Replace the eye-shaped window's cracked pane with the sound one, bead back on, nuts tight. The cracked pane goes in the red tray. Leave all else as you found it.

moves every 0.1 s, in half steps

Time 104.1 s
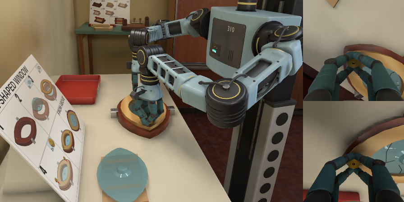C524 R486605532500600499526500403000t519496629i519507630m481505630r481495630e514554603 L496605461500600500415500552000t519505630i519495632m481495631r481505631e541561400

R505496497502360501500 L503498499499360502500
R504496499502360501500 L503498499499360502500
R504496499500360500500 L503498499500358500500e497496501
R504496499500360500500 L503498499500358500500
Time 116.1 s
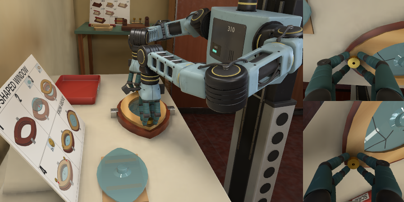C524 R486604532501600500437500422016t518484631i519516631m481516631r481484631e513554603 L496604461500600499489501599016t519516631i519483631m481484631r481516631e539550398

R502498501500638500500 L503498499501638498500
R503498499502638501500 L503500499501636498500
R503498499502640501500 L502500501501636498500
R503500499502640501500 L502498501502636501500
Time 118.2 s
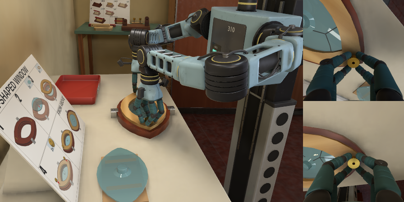C524 R486604532500600500501500600006t518490632i519512631m481512631r481489631e515560602 L496604461500600500572500431007t519512631i519488631m481488631r481512631e538544397

Ri500495500m500496500r500505500 Lt500495500i500505500m500504500r500496500
Rt500499499i500501500m500495500r500505500 Lt499500500i500499500m500504500r500496500
Rm500495500r500501500 Lt500501500i500499500m500504500r500501500
Rt500502499i500498499m500499500r500502499 Lt500497499i500505498m500503499r500497499
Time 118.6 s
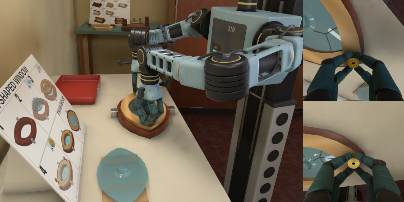C524 R486604532500600500501500600006t519489631i519511631m481508631r481493632e515560602 L496604461500600500572500431004t519510631i519489632m481491631r481509631e538544397

Rt500505498i500492497m500497498r500505497 Li500508497m500504498r500496498
R503498499500476500500e497492501 L503498499500476500500m500503498
R503498499500432500500t500504499i500493498 L503498499500432500500t500496499i500506498m500503498r500496498
R503498499500392500500i500494498m500497498 L503498499499392502500
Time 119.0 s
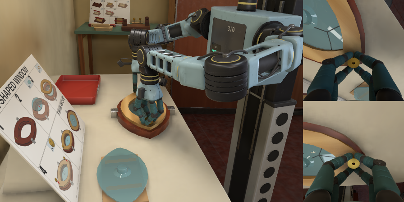C524 R486604532500600500487500599002t519491631i519510631m481507631r481494631e515559602 L496604461500600500581499442000t519508631i519492631m481492630r481508630e538544397

R503496499500370500500r500505498 L503498499499370502500m500503499r500497499
R503496499500362500500 L503496499499364502500r500497499
R503496499500360500500 L503496499502362501500
R503498499500360500500 L503496499502362501500
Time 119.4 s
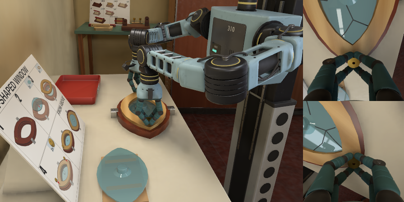C524 R486604532500600501421500561001t519492631i519509631m481508630r481494630e514557602 L496604461500600499599500516000t519507631i519493631m481492630r481507630e538546397

R503496499498360499500 L503498499499362502500
R503496499498360499500 L503498499499362502500
R503496499498360499500 L504498499499362502500
R503498499500360500500 L504498499500362500500
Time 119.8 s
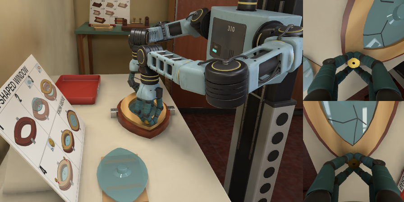C524 R486604532500600500402500483000t519492631i519509631m481508630r481494630e514556603 L496604461500600500556500583000t519507631i519493631m481492631r481507630e539548397

R503498499500360500500 L503498499500362500500
R503498497500360500500 L503498499500360500500
R503496497500360500500 L503498499499360502500
R503498497500360500500 L503498499499362502500
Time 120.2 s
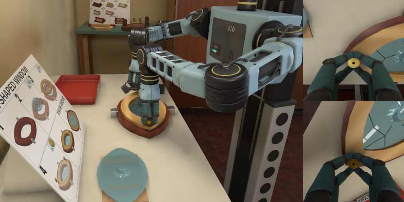C524 R486604532500600500446500416000t519492631i519509631m481508630r481494631e514555603 L496604461500600500477500597000t519507631i519493631m481492631r481507630e539550398

R503498497500360500500 L503498499499362502500
R505498497500360500500 L503498499500362500500
R505498497500360500500 L503498499500362500500
R505498497500360500500 L503498499500362500500
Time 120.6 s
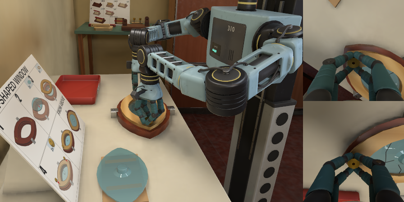C524 R486604532500600500526500403000t519492631i519508631m481507630r481493631e513554603 L496604461500600500413500550000t519507631i519493631m481492631r481507630e540553398

R505498497500360500500 L503498499499362502500
R504498499500360500500 L503498499499360502500
R504498499500360500500 L503498499500360500500
R504498499500362500500 L503498499500362500500
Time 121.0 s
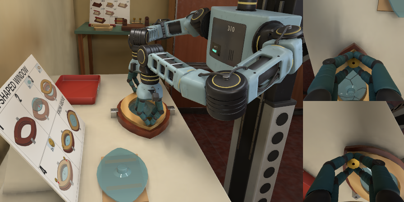C524 R486604532500600500583500445000t519492631i519508631m481507630r481493631e513553603 L496604461500600500402500480000t519507631i519493631m481492631r481507630e540556399

R504498499500360500500e494490498 L503498499500362500500
R504498499500360500500 L503498499500362500500
R504498499500360500500 L503498499500362500500
R504498499500360500500 L503498499500362500500
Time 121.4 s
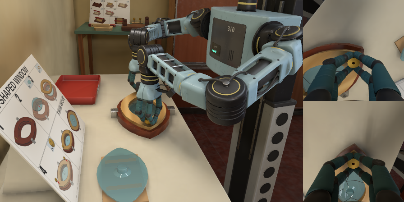C524 R486604532501600500594500534000t519492631i519508631m481507630r481493631e513551603 L496604461500600500456500410000t519507631i519493631m481492631r481507630e541560400

R503498499499360502500 L503498499499362502500
R503498499499386502500 L503498499499386502500
R503498499499430502500 L503498499500428500500
R503498499500470500500
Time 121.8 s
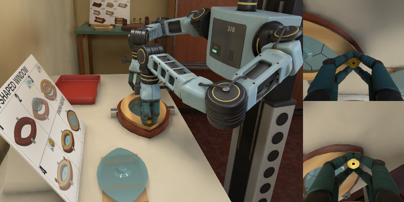C524 R486604532500600500551500586000t519492631i519508631m481507630r481493631e513551603 L496604461500600500523500403000t519507631i519493631m481492631r481507630e541563401

hold
hold
hold
R504498499500504500500r500504498 L503498499499504502500i500505498m500504499r500497499
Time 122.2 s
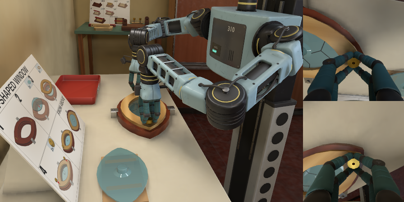C524 R486604532500600500548500588000t519492631i519508631m481507630r481493631e513551603 L496604461500600500527500404000t519507631i519493631m481492631r481507630e541563401

R504498499500514500500t500499500i500499499m500499500r500501499 L503498499499514502500t499500499i500501499m500501499r500500499
R503498499502552501500t500495500i500504500m500505501r500495500 L503498499500552500500t499505500i500496500m500496500r500505501
R503498499502594501500t500492500i500507500m500508501r500491500 L503498497500594500500t499508500i500492500m500492500r500508501
R503498499502624501500i500508501m500509501r500491501 L503498497500624500500t500509501i500491501m500491501r500508501
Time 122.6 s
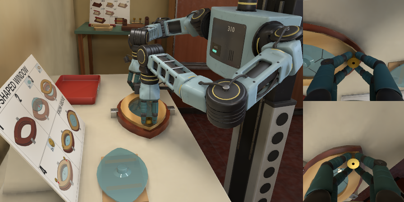C524 R486604532500600500575500566009t519487631i519512631m481512631r481489631e513551603 L496604461500600499492499400008t518513631i519488631m481488631r481512631e541562401

R503498499500634500500t499495501i500507501r500491501 L503498499500634500500i500492500m500492500r500507500
R503500499500638500500i500503500m500503500r500496500 L502500501500636500500i500496500m500497500r500503500
R503500499500638500500i500501500r500499500 L502498501501638498500i500499500m500499500
R503498499500640500500 L503498499500638500500t500499500
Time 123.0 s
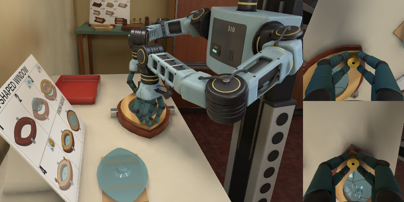C524 R486604532500600500600500491017t518483632i519516631m481516631r481483631e513552603 L496604461500600500422500437017t519517631i519483631m481483631r481516631e540558399

R503498499500640500500t500501499 L503498499500638500500i500501500
R503498499500640500500e499502497 L503500499500638500500
R503498499502638501500 L503500499500638500500
R503498499502638501500 L503498499500638500500
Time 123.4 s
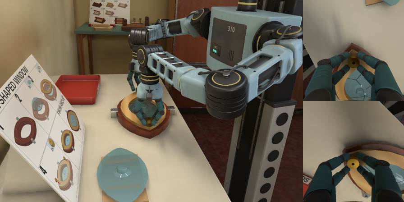C524 R486604532500600500568500427016t518484631i519516631m481516631r481484631e513553603 L496604461500600500400500503016t519516631i519484631m481483631r481516631e540554398

R503498499500638500500 L503498499500638500500
R503500499500640500500 L503498499500638500500
R502500501500640500500 L503498499500638500500
R502500501500640500500 L503500499500638500500
